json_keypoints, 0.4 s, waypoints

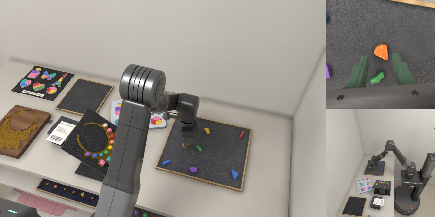R 586 -101 54, 0 0 -100, 98 22 0, 38. Base. Camera -178 -249 1084, 65 21 -73, 29 -96 -2
{"arm": {"points": [585.4, -101.9, 173.6, 557.6, -107.7, 53.6, 613.7, -95.1, 53.7]}, "base": [0.0, 0.0, 0.000]}

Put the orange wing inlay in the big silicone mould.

{"arm": {"points": [585.6, -100.4, 145.3, 557.6, -106.4, 25.3, 613.7, -93.7, 25.4]}, "base": [-0.1, 0.1, 0.000]}
